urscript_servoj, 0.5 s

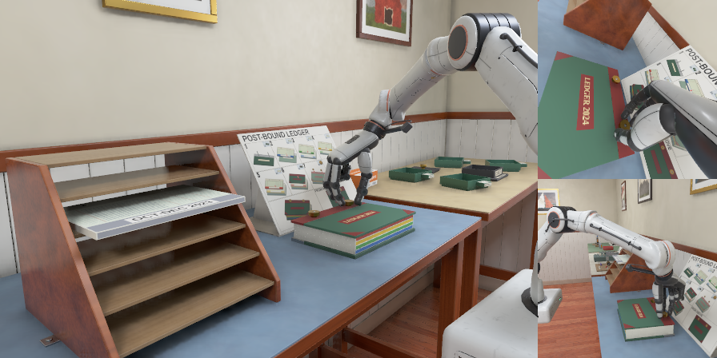R joints 34 47 65 13 88 -133, 679 -258 77, 1 0 -100, 51 86 0, 23, tips 29 43 177, 30 91 178, 0 85 178, -14 60 88, -31 58 79. Torso joints 473. Base. Camera -50 674 351, 74 -65 -18, -66 -75 -2
servoj([0.5942, 0.8236, 1.1269, 0.2251, 1.5424, -2.3127])
rq_move(211)
set_thumb([0.029, 0.043, 0.177])
set_index([0.030, 0.091, 0.178])
set_middle([0.000, 0.085, 0.178])
set_ring([-0.014, 0.060, 0.088])
set_little([-0.031, 0.058, 0.079])
set_torso([0.473])
set_base([0.000, 0.000, 0.0000])

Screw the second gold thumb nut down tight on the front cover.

rq_move(223)
set_thumb([0.013, 0.048, 0.175])
set_index([0.040, 0.075, 0.177])
set_middle([0.015, 0.089, 0.176])
set_ring([-0.014, 0.060, 0.087])
set_little([-0.030, 0.058, 0.078])
set_base([0.000, 0.000, 0.0001])
